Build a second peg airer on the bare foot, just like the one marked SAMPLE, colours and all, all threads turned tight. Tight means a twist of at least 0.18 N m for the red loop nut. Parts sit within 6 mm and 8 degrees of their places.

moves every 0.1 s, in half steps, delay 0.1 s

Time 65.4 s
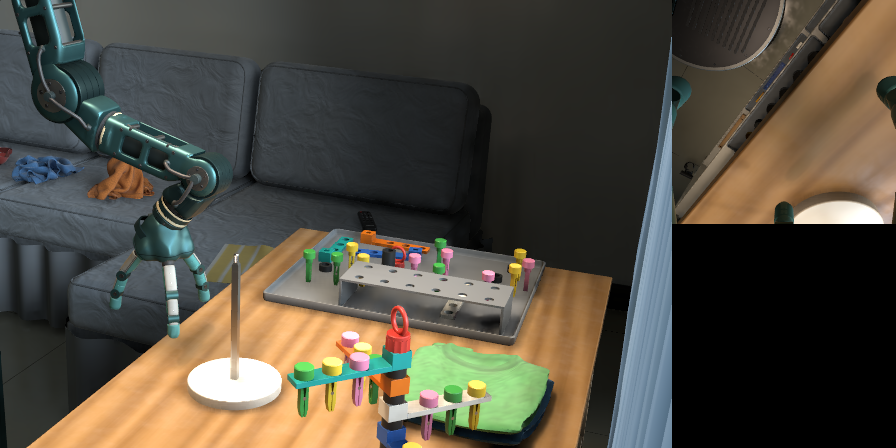C519 R440662613500600500598500481148t500416653i573542653m427542653e400578630

hold
R512492496499494496500t500506500i495497500m505497500
R531482488495484489500t500512500i490494500m510494500
R552470480492474486500t500511500i490494500m510494500
R573460474493466487500t500509500i491495500m509495500
R584454469495462494500t500506500i491495500m509495500
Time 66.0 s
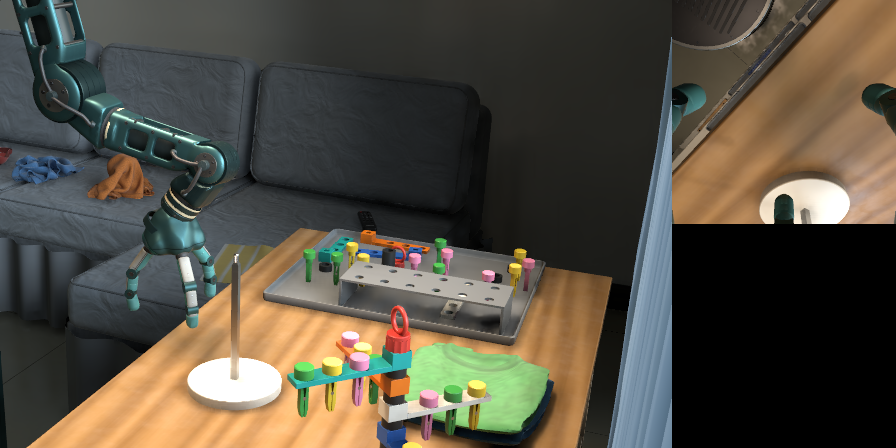C519 R448657610508600497600492495128t500428653i562536653m438536653e401578630

R587452467496460501500t500505500i491495500m509495500
R588452468497460507500t500505500i491495500m509495500
R587452469501460512500t500507500i491495500m509495500
R576458472502466513500t500508500i490494500m510494500
R561466478503472510500t500508500i490494500m510494500
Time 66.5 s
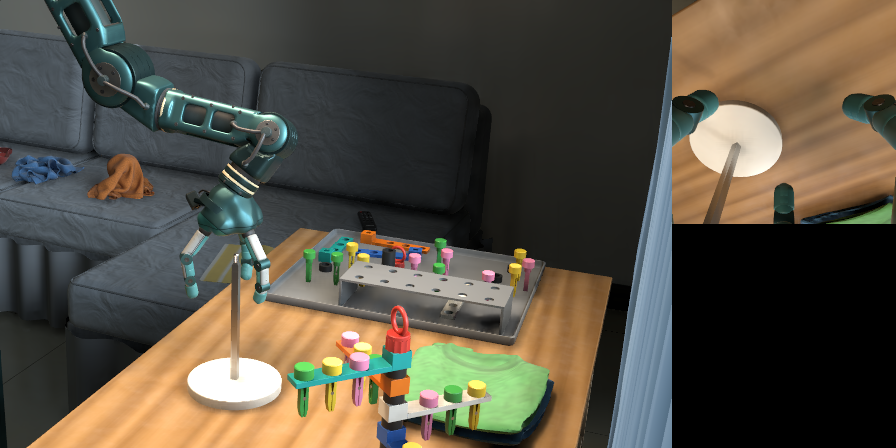C519 R471644602505600499595496531100t500438653i549528653m451528653e421570626

R538478487502482506500t500508500i490494500m510494500
R514490495t500508500i490494500m510494500
Rt500508500i489494500m511494500
Rt500509500i489494500m511494500
R500500500t500512500i489494500m511494500
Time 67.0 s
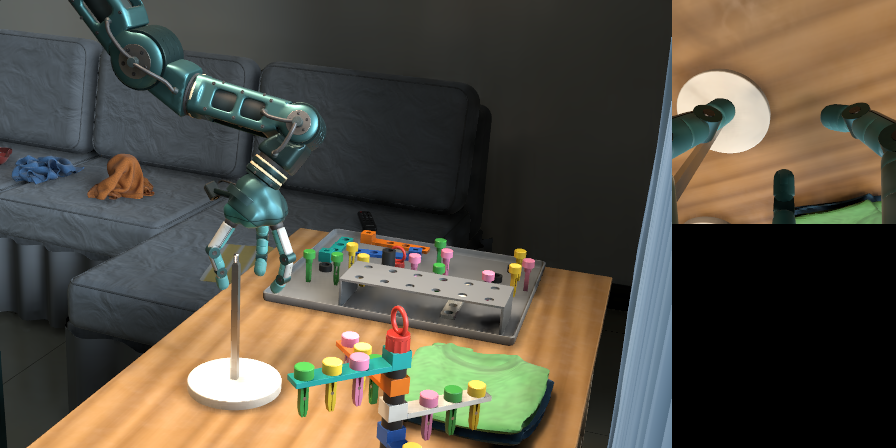C519 R477641599500600500591499541068t500450653i534519653m466519653e433562623

Rt500512500i495497500m505497500
Rt500513499i496498499m504498499
Rt500506499i498499499m502499499 B500500501
Rt500505498i491495497m510495497 B500500506
Rt500501500i499499500m501499500 B500500513
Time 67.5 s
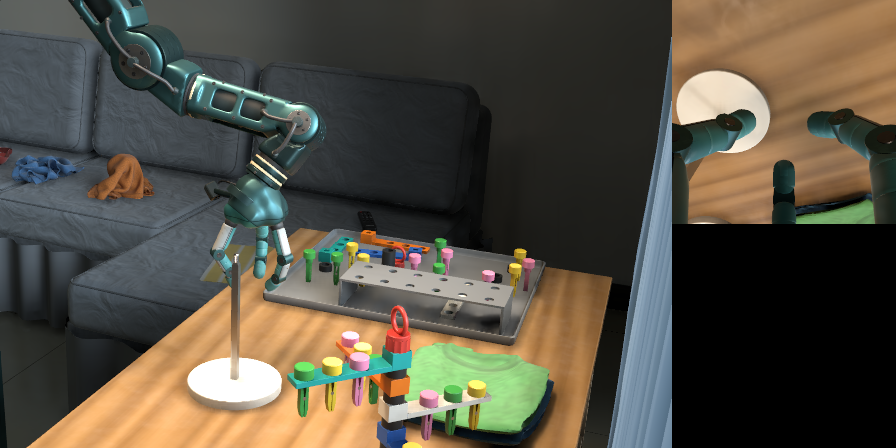C519 R478641600501600500591499541044t500467652i525514652m475514652e433562623

Rt500503501 B500500522
Rt500503501 B500500529
R501500502t500501500i501500500m499501500 B500500536
Rt500506498i491495497m508495497 B500500543
R500500503t500502500i501500500m499500500 B500500550
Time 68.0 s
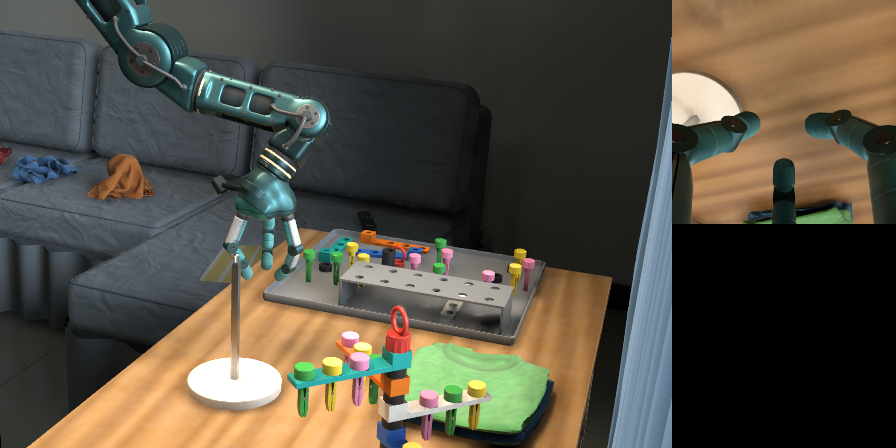C519 R481641611501600500587499550040t500470652i524514652m476514652e434562629

B500500555
B500500561
B500500566
R501500502 B500500571
B500500574
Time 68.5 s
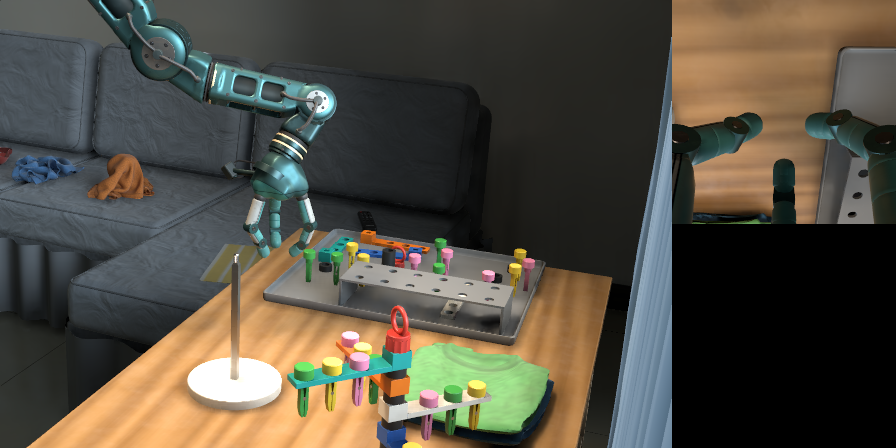C519 R484641639501600500574499568039t500472652i524514652m476514652e435562644

B500500578
R500500500498498501500 B500500581
B500500583
R498498501500500500500 B500500585
B500500586
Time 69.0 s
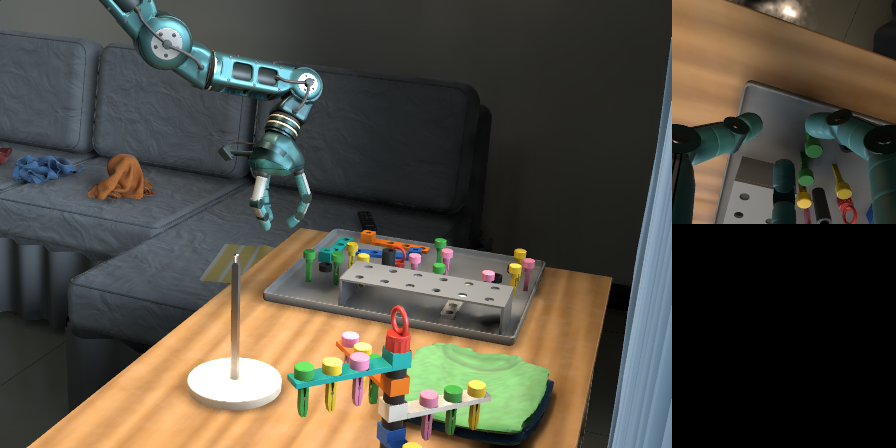C519 R480641675500600500550500587040t500472652i524514652m476514652e431561666

R499500498 B500500586
B500500585
B500500584
B500500582
B500500579
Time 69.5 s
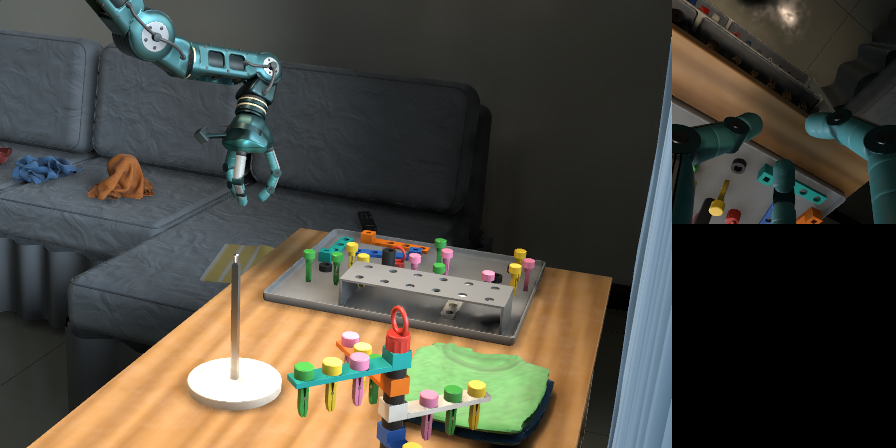C519 R463641709500600500521500598040t500472652i524514652m476514652e420562686

B500500576
B500500572
B500500568
B500500563
B500500557
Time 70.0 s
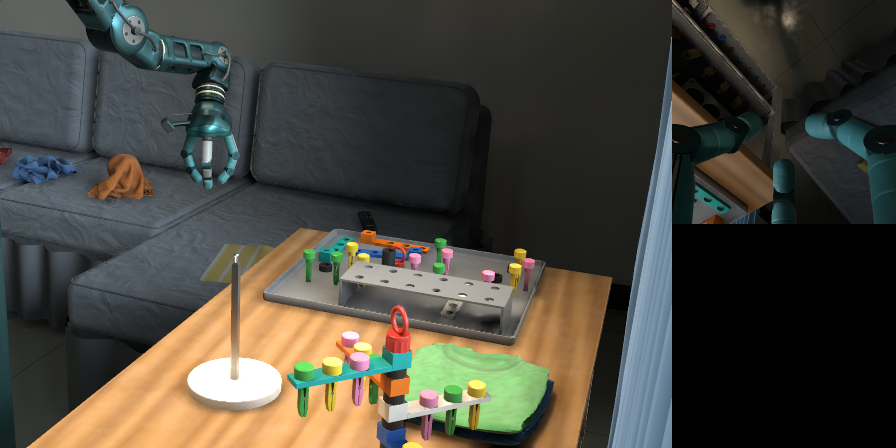C519 R441641734500600500494500600040t500472652i524514652m476514652e405562699

B500500551
R502500499 B500500545
B500500538
B500500530
B500500523
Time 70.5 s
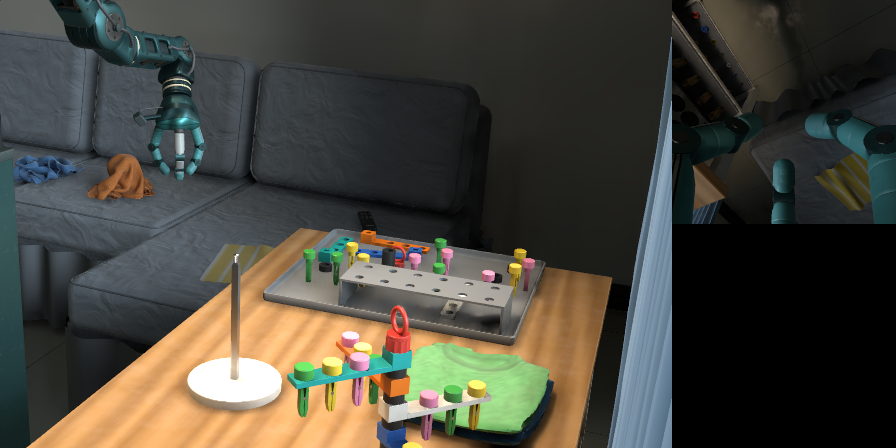C519 R424641746500600500477500597040t500472652i524514652m476514652e393562706

B500500516
R502500499 B500500509
B503500503
B511500500
B522500498
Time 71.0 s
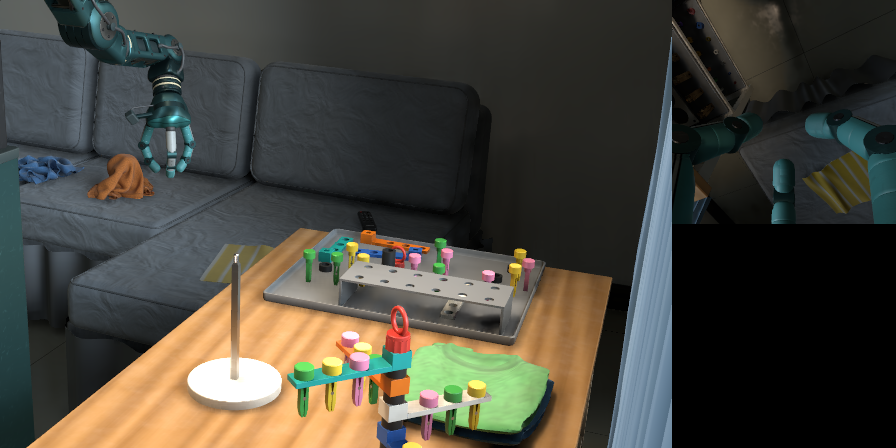C519 R420640749500600500473500596040t500472652i524514652m476514652e390562708

B534500498
B545500498
B554500498
B561500498
B565500498
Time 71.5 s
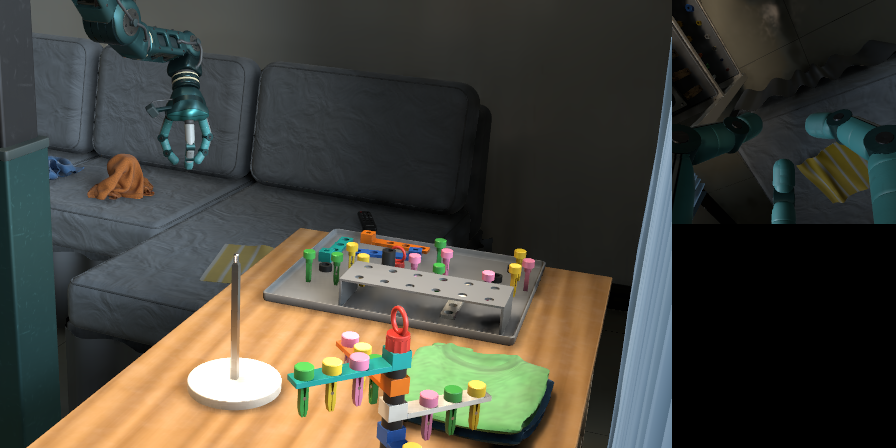C519 R428641769500600500473500596040t500472652i524514652m476514652e397562726

B566500498
B565500497
B563500497
B558500498
B551500499
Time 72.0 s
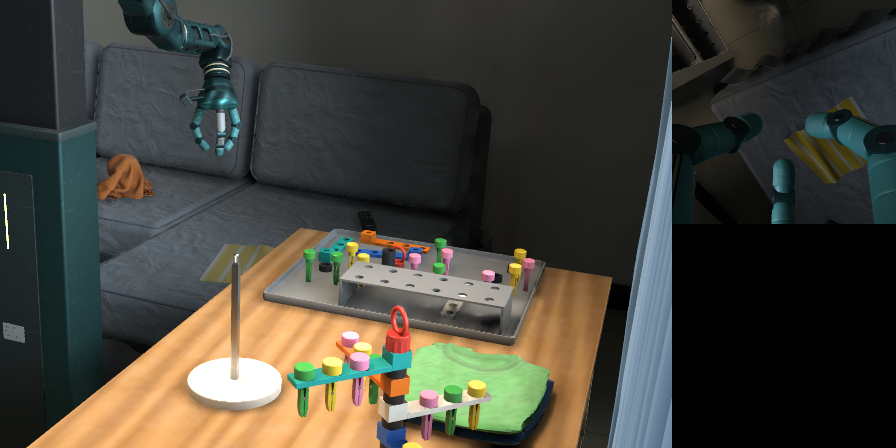C519 R441641801500600500474500597040t500472652i524514652m476514652e409562758

B542500499
B531500499
B519500499
hold
B501500496
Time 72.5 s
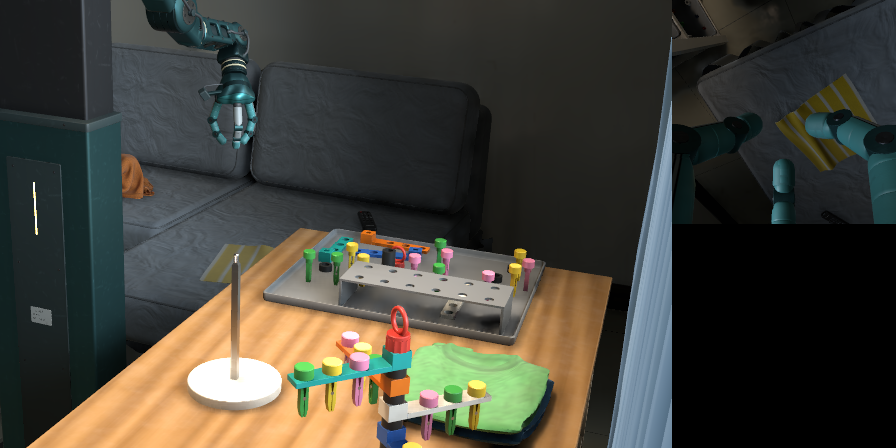C519 R448641818500600500475500597040t500472652i524514652m476514652e417562777

B500500490
B501500482
B502500475
R504502502 B503500468
B503500462
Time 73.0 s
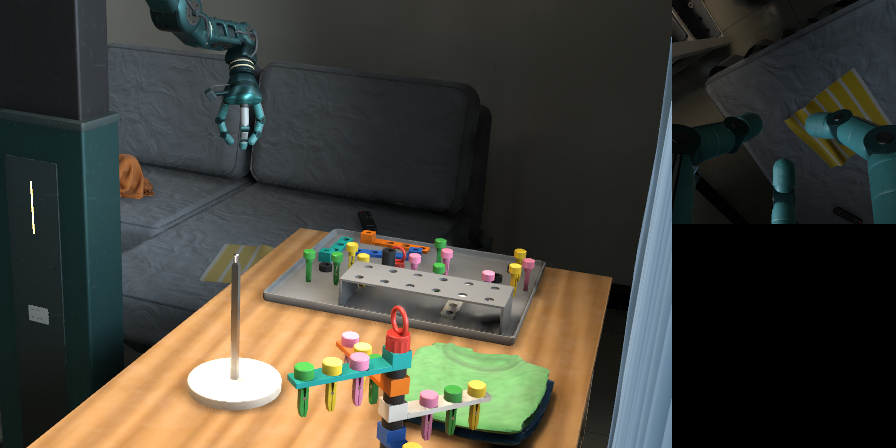C519 R454641814500600500480500598040t500472652i524514652m476514652e420562776

R502500499500502500500 B504500455
B504500449
B504500443
B505500438
R502500499 B506499434
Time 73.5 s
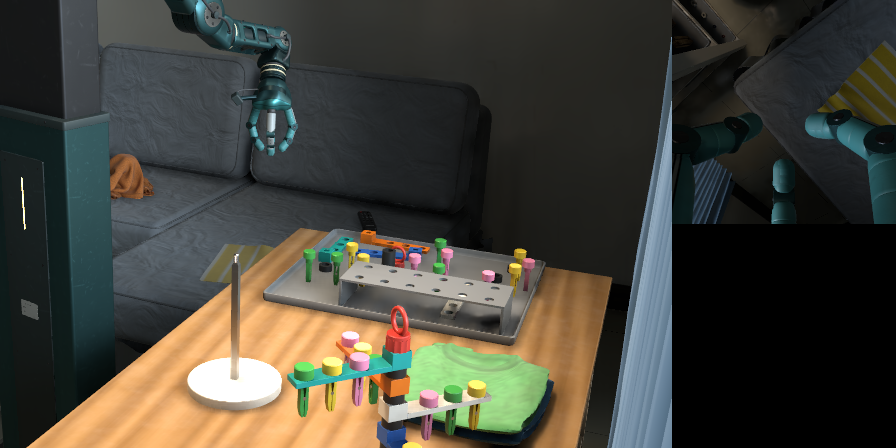C519 R473641802500600500500500600040t500472652i524514652m476514652e432562772

B506499429
B506499425
B506499422
B506499419
B507499417
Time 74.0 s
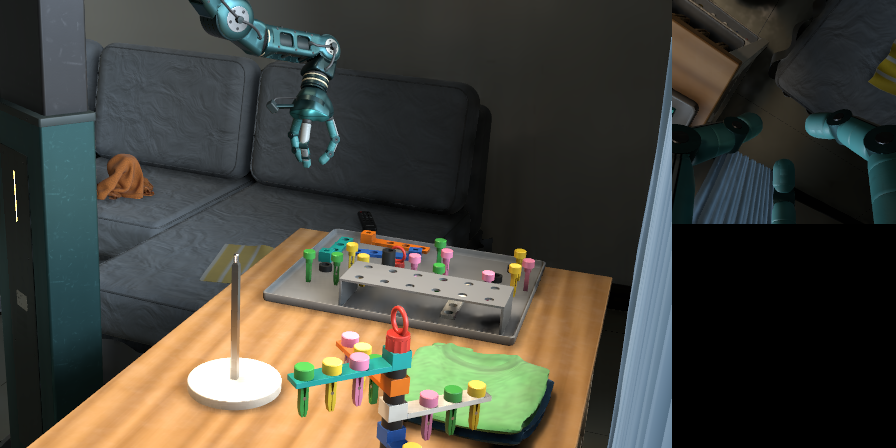C519 R496641778500600500527500596040t500472652i524514652m476514652e448562760

B507499415
B507499415
B507499414
B507499414
B507499415
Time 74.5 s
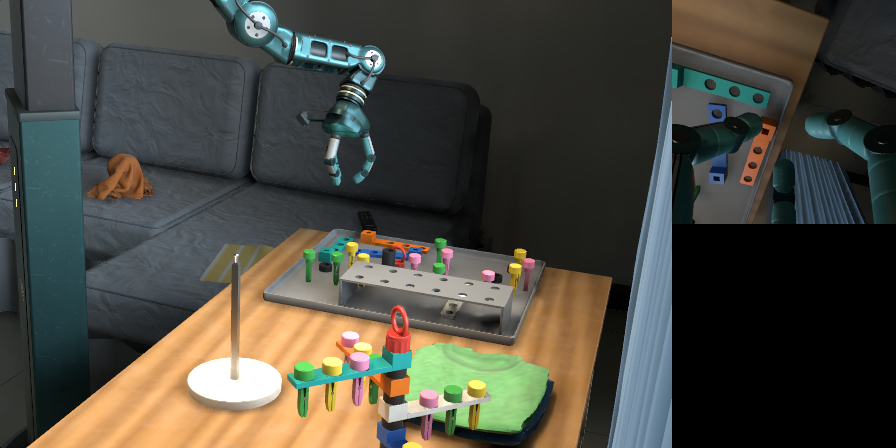C519 R514641744500600500556500583040t500472652i524514652m476514652e463562742

B506499416
B506499418
B506499421
B506499424
B506499429
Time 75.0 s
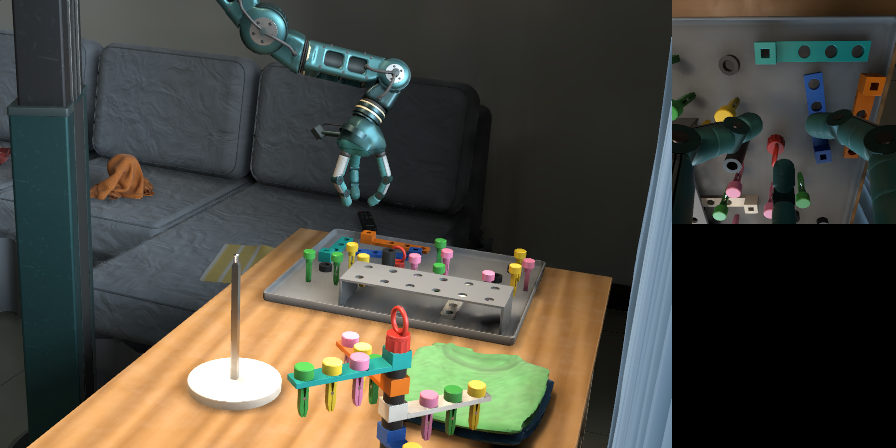C519 R520641707500600500578500563040t500472652i524514652m476514652e471562721

B505499433
B505499437
B504499442
B504499447
B504499453
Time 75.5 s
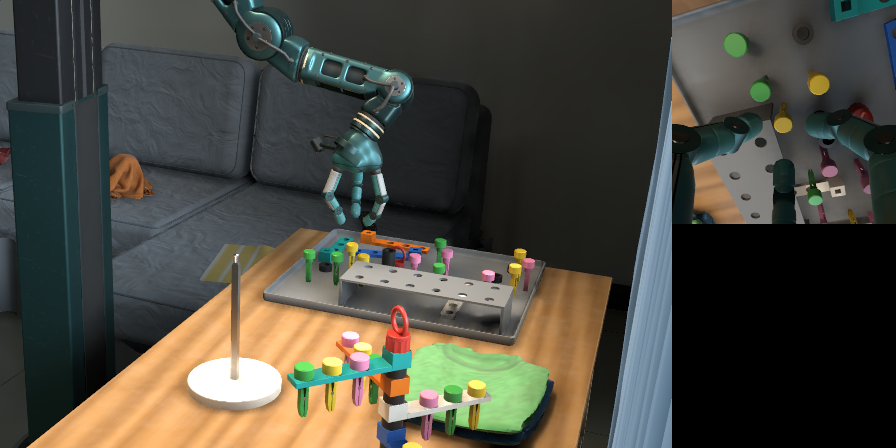C519 R517641679500600500591500542040t500472652i524514652m476514652e472562703

R501500502 B503499460
B502499467
B502499473
B502499479
B501499487
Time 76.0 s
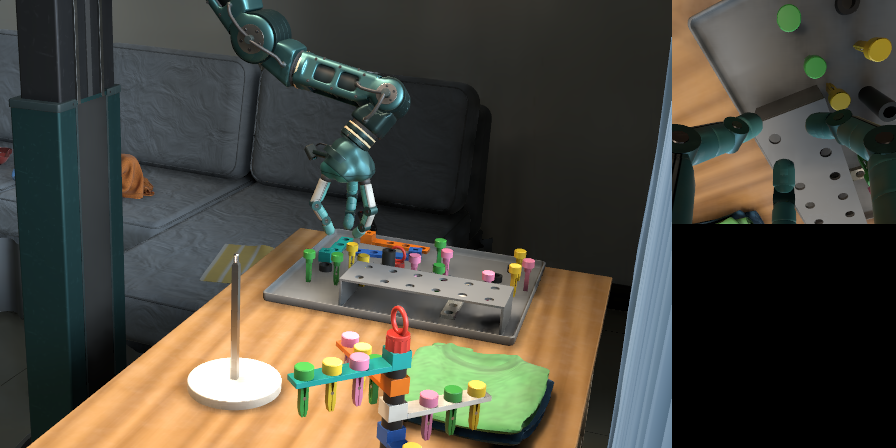C519 R512641664500600500595500530040t500472652i524514652m476514652e471561692

R500500503 B500499494
hold
hold
hold
R513486508500486500500 B500500500
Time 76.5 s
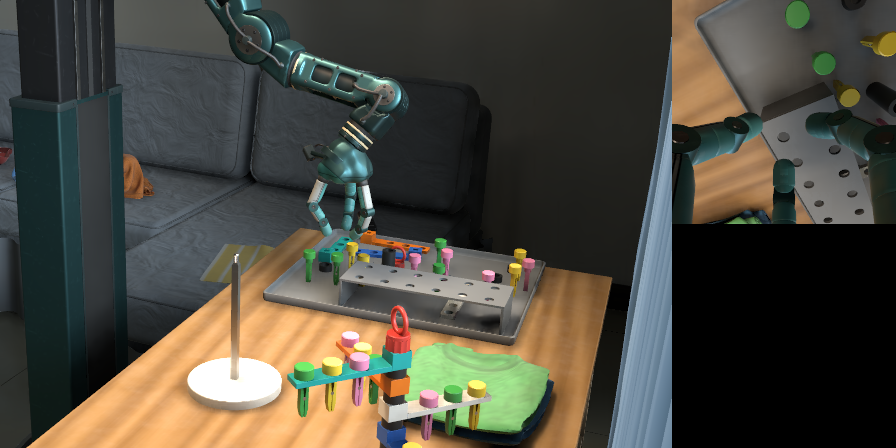C519 R512641662500600500596500529040t500472652i524514652m476514652e471562691

R527470517500472500500
R539456526500458500500
R546448533500450500500
R550442538500444500500
R552440541500444500500
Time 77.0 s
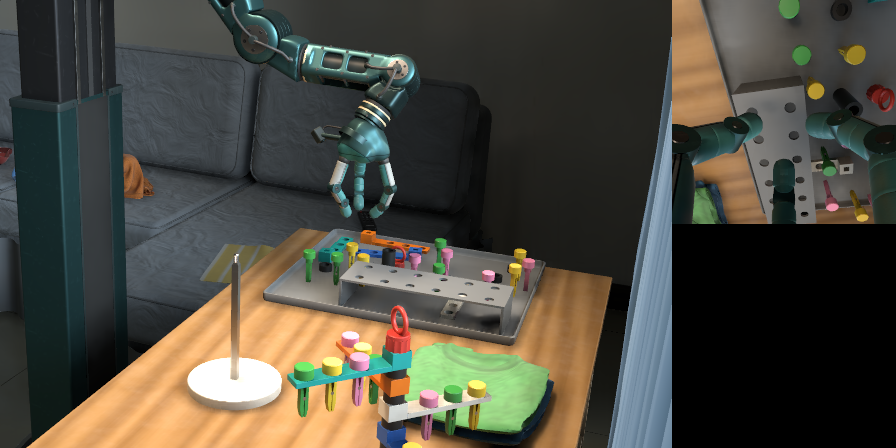C519 R521630668500600500581500559040t500472652i524514652m476514652e472562696

R551442542500444500500
R550442545500444500500
R548442546500444500500
R546444546500446500500
R537454540500454500500
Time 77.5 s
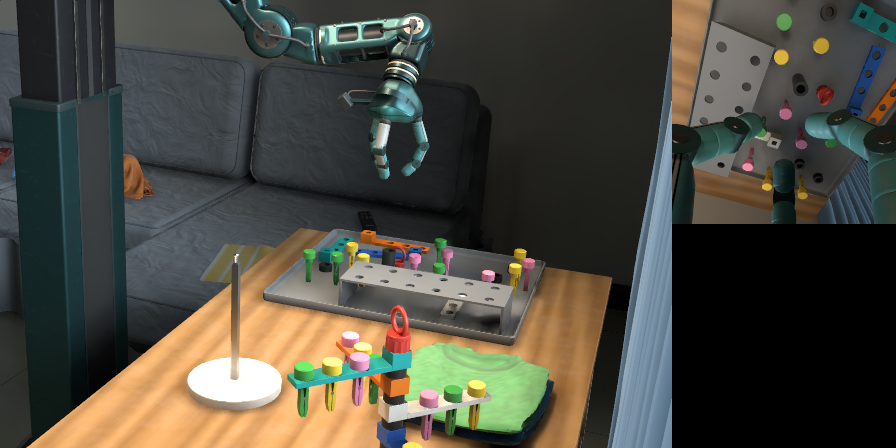C519 R534615680500600500541500591040t500472652i524514652m476514652e475561704

R525466531500466500500
R515482517500482500500
hold
R500500500
hold
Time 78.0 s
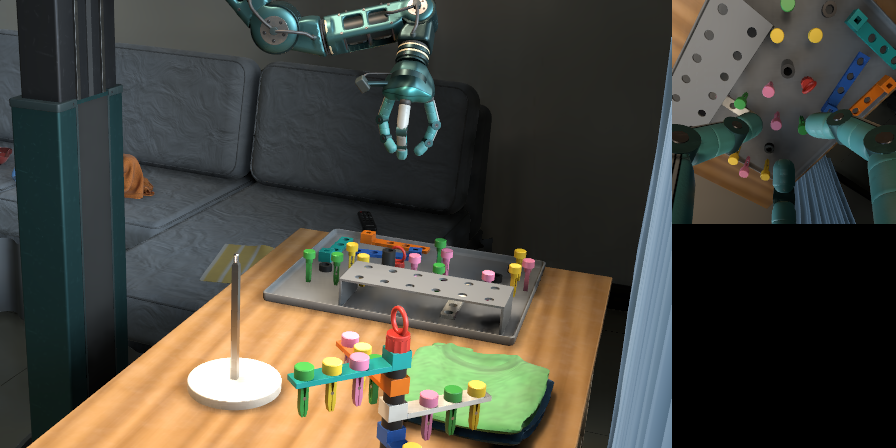C519 R539609686499600500521500598040t500472652i524514652m476514652e477559707

hold
R500506500e497508500
R500520500e497522500
R500534500e499536498
R500544500e497544500
R502554499e497546500
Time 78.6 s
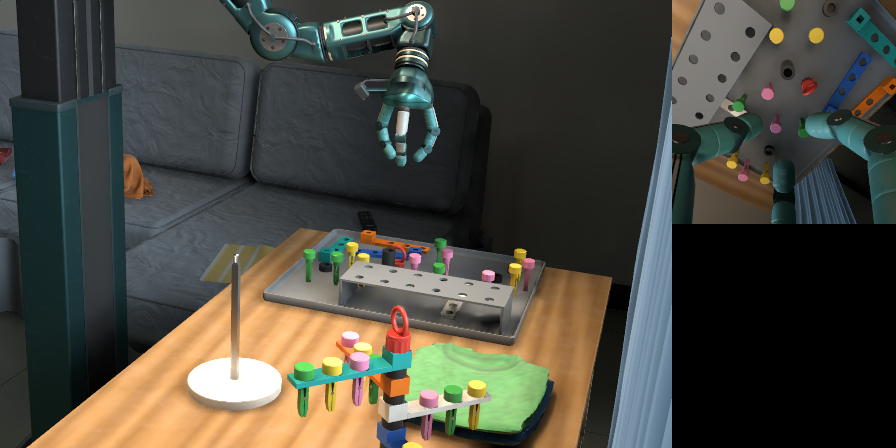C519 R539613686500600500521500598040t500472652i524514652m476514652e477563707

R500556500e497546500
R500548500e497546500
R500544500e497546500
R500546500e497546500
R500544500e497546500
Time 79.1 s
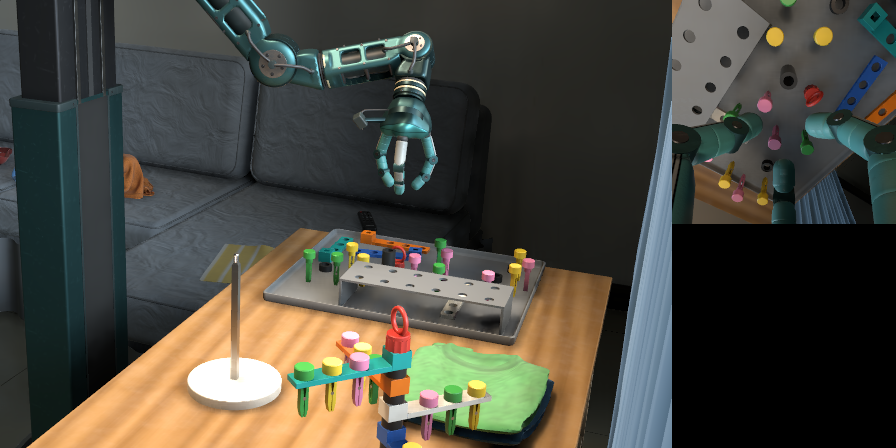C519 R539626686500600500521500598040t500472652i524514652m476514652e477576707

R500544500e497546500
R500544500e499546498
R500544500e499546498
R500538500e500546500
R500528500e500540500
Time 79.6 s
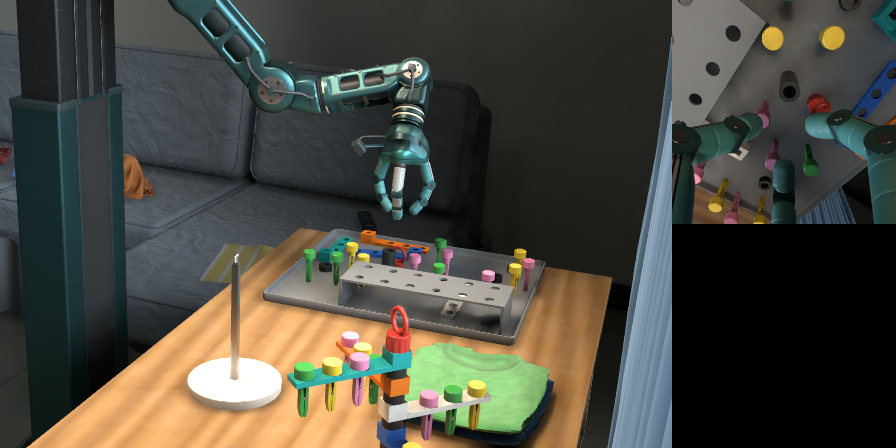C519 R539639686500600500521500598040t500472652i524514652m476514652e477588707

R500514500e500522500
hold
hold
hold
hold
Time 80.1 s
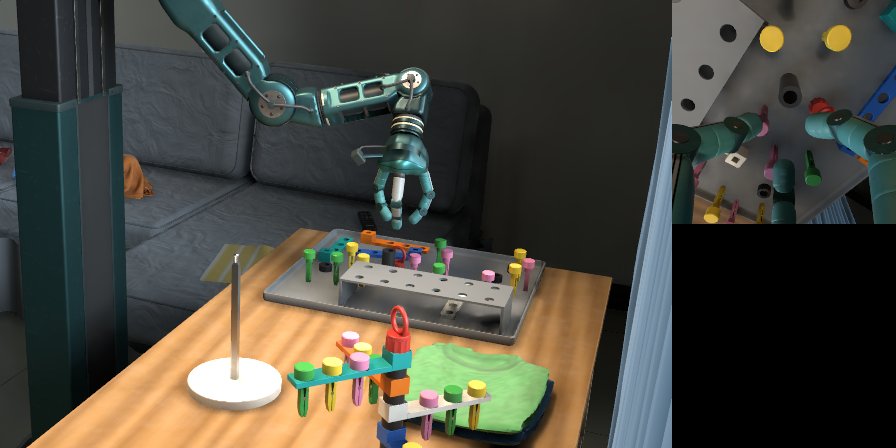C519 R539642686500600500521500598040t500472652i524514652m476514652e477593707

R493518500
R488534501502500499500
R484540502
R484540502
R488546501
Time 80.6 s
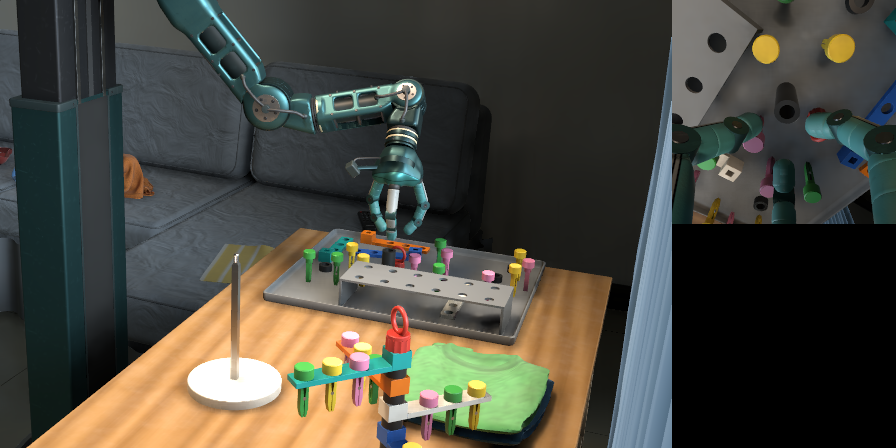C519 R536649686500600501521499598040t500472652i524514652m476514652e475595707

R493550500
R497550500
R500548500
R500530500
hold
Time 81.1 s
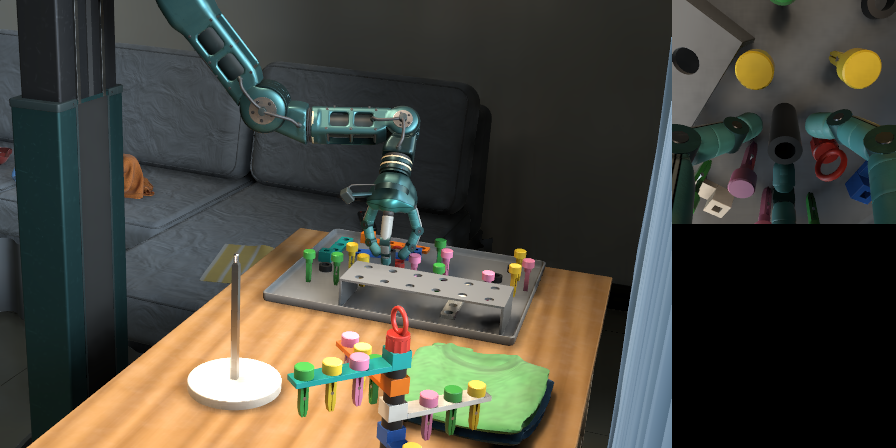C519 R535661686500600501521500598040t500472652i524514652m476514652e473596708

hold
hold
Rt500505500i497498500m503498500
hold
Rt500505500i496498500m504498500
Rt500505500i496498500m504498500
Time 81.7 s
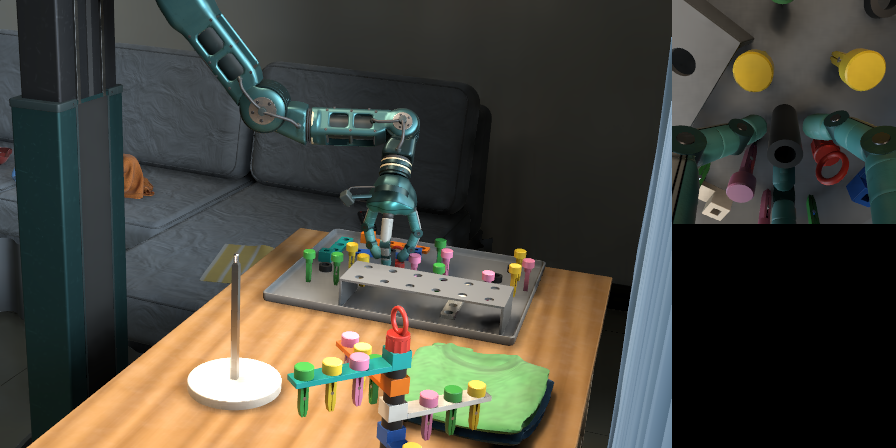C519 R535662686500600500521500598033t500476652i522513652m478513652e473597708

Rt500505500
Rt500505500i496498500m504498500
Rt500505500i496498500m504498500
Rt500505500i496498500m504498500
Rt500501499i498499499m502499499
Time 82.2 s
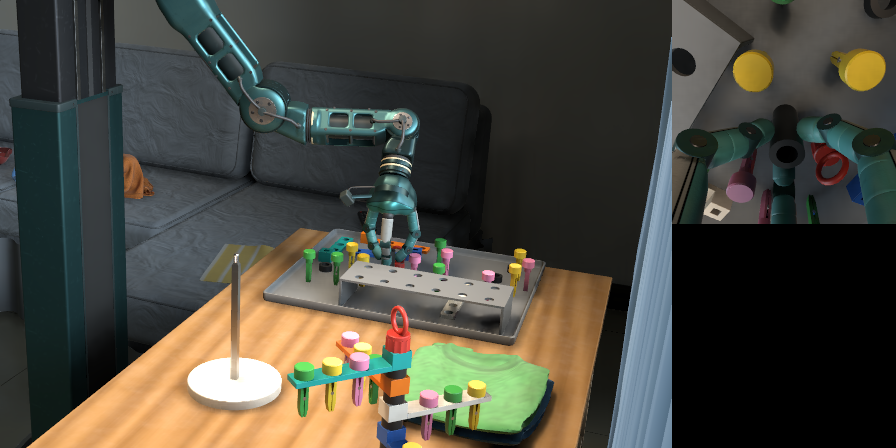C519 R535662686500600500521500598022t500483653i518510653m482510653e473597708

Rt500504497i494497497m506497497
Rt500508496i490494495m510494495
Rt500509496i490494495m510494495
hold
Rt500507497i490494495
hold
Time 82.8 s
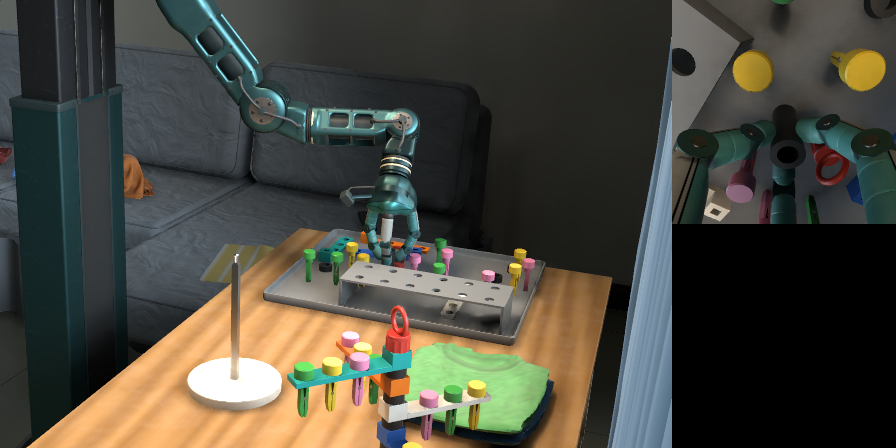C519 R535662686500600500521499598020t500484652i517510652m483510652e473597708

hold
R500476490
R501450477500502500500
R500434456500506500500
R497428435500508500500
R495424422500508500500
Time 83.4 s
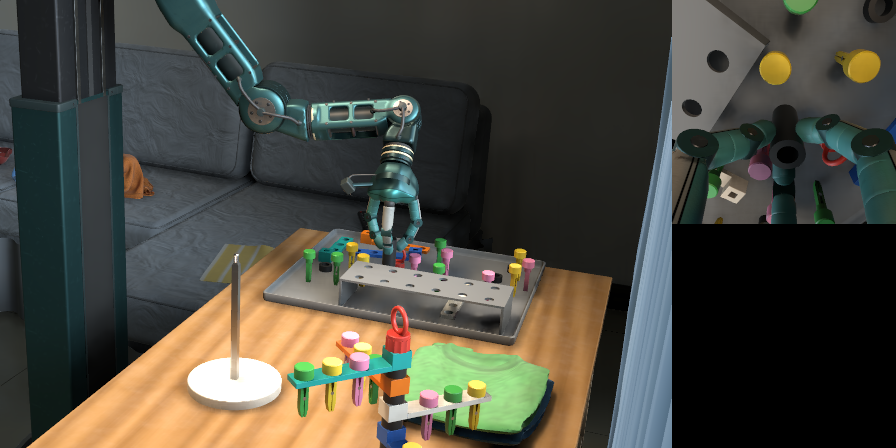C519 R535653681500600500523500597020t500484652i517510652m483510652e473596705

R493424419500508500500
R490428418500508500500
R487432418500510500500
R482436417498510501500
R478436415498510501500
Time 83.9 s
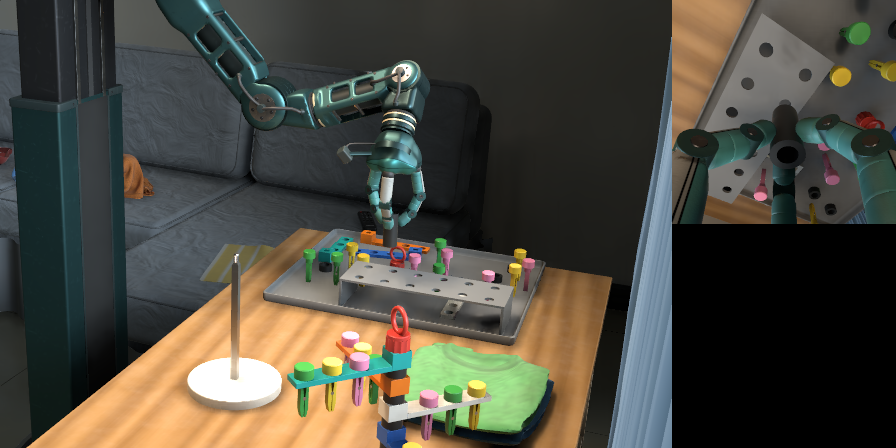C519 R533634660501600501531499595020t500484652i517510652m483510652e476592695

R475440414500510500500
R471444412500510500500
R465448411500510500500
R463452411498510501500
R457456410498510501500
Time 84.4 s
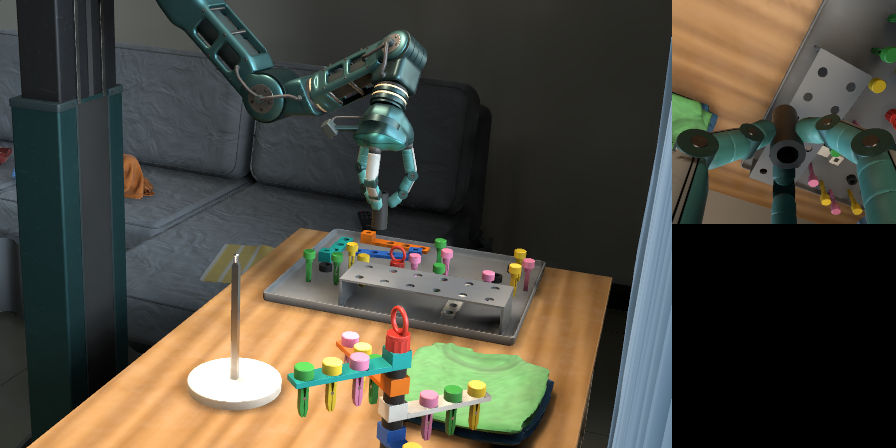C519 R525618637501600501539499592020t500484652i517510652m483510652e478585681

R453462411500510500500
R448466412500510500500
R444472412500510500500
R438476414500510500500
R435480417498512501500
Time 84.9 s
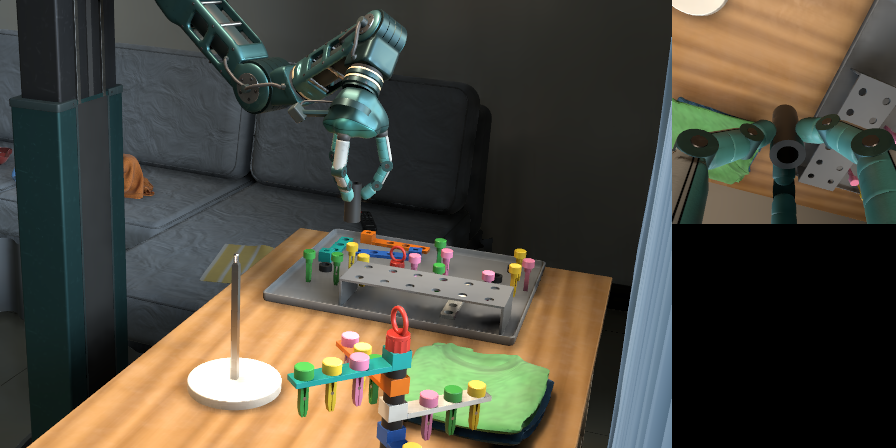C519 R512608613501600501548499588020t500484652i517510652m483510652e475578666

R430486420498512501500
R426490422500510500500
R423494425499510498500
R420498427497510500500
R418504431498510501500
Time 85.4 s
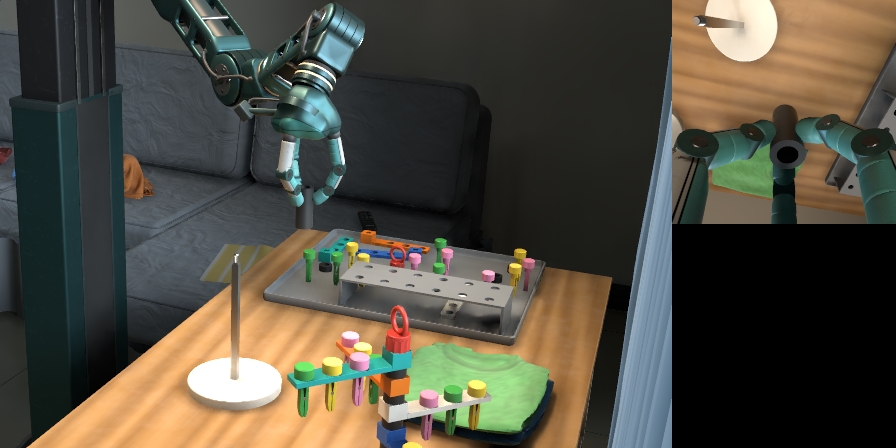C519 R493604591501600501556499583020t500484652i517510652m483510652e466573653

R419504435500510500500
R428504448500510500500
R442506461
R468504479498504501500
hold
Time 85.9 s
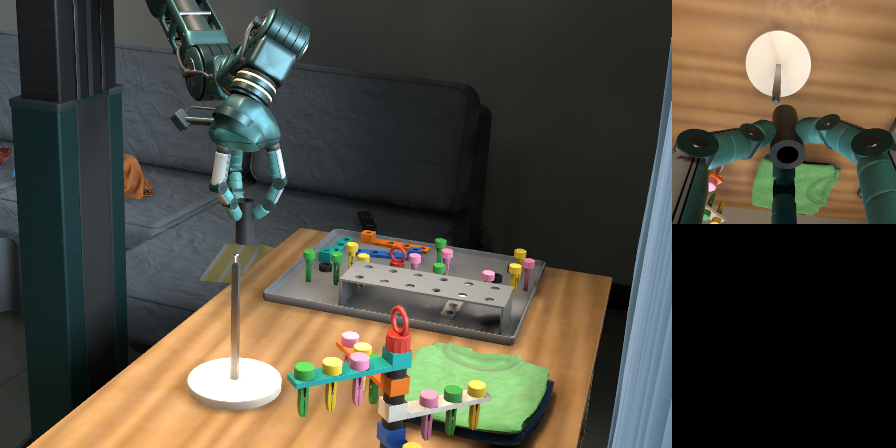C519 R473606576501600501563499578020t500484652i517510652m483510652e456570644

hold
hold
hold
hold
R500508497503500500500
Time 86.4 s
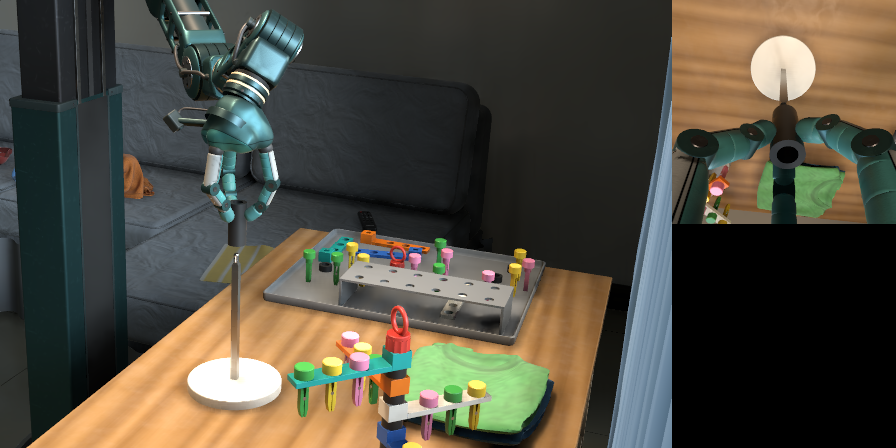C519 R472606575500600500564499577020t500484652i517510652m483510652e455570644

R499516496504500499500
R500524497504500499500
R500530497
R500534500
R498536501
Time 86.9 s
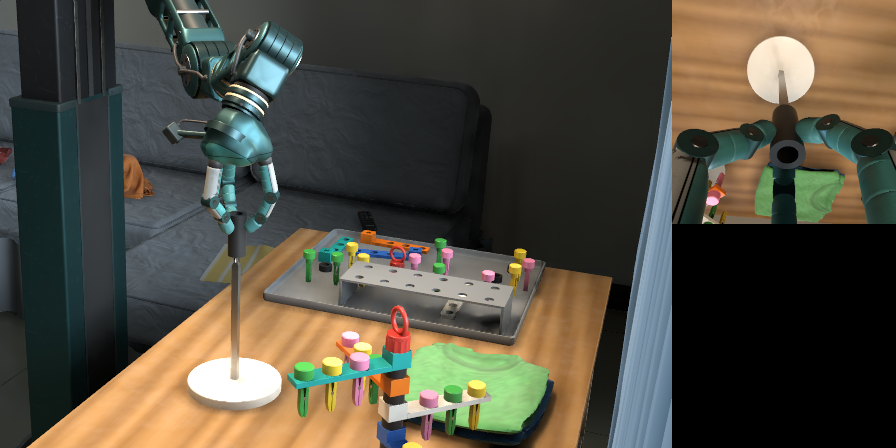C519 R472611574500600503564497577020t500484652i517510652m483510652e455569643

R500544500
R500556500497500500500
R500566503488500497500
R499568506477500492500
R497562507459500485500
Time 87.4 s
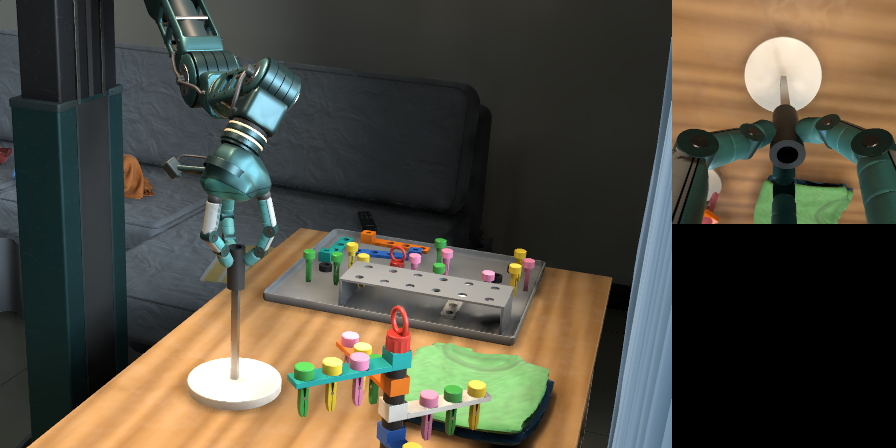C519 R472624574501600500564499577020t500484652i517510652m483510652e453575647

R497556510443500479500i490494495m510496495
R497550510438500479500m510496495
R497548507440500479500m510496495
R498550504458500483500m511495495
R501552502476500490500m511495495
